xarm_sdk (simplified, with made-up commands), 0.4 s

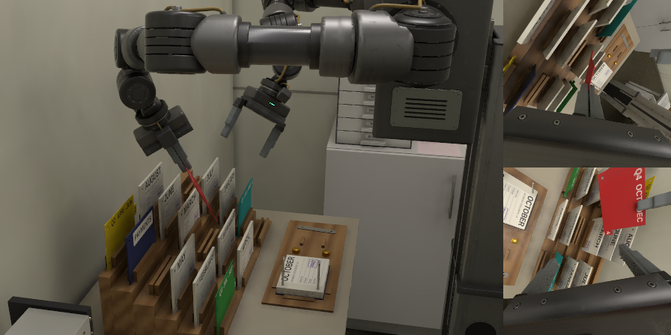R 429 -85 310, 38 41 -83, 64 53 56, 110. L 527 72 307, -34 -31 -89, -79 -43 45, 1. Base. Camera 101 1290 830, 21 -90 -38, -98 -22 0
right.set_servo_cartesian([428.7, -84.9, 309.5, 146.1, -3.3, 131.8])
right.set_gripper_position(848)
left.set_servo_cartesian([526.8, 72.4, 307.0, 153.1, -5.4, -58.9])
left.set_gripper_position(6)
base.move(0.0, 0.0, 0.0)

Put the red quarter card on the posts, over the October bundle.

right.set_servo_cartesian([435.3, -45.8, 319.2, 138.6, -1.1, 140.6])
left.set_servo_cartesian([521.9, 35.2, 303.4, 141.3, -3.1, -45.8])
left.set_gripper_position(1)
